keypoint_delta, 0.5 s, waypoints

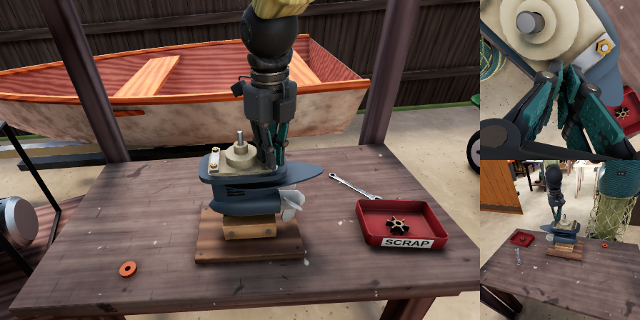R 39 298 446, 0 100 0, 85 0 52, 7. Base. Camera 553, -4 56 83, 100 7 0

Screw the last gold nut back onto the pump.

R499500500507501525495501475 B500500500
